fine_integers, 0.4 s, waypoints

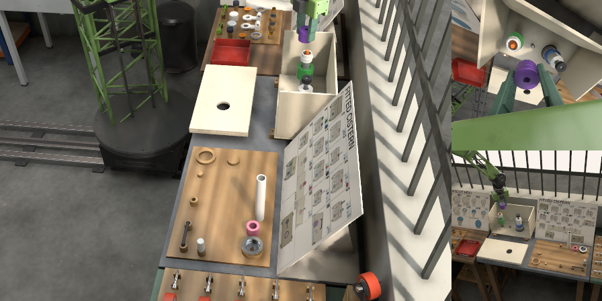R 822 207 1041, 0 0 -100, 100 -8 0, 39. Base. Camera 1702 -682 1819, -58 39 -71, 58 82 -2
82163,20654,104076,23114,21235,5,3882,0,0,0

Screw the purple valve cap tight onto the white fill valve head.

79874,24425,99264,21767,22636,22,3303,2,9,-1
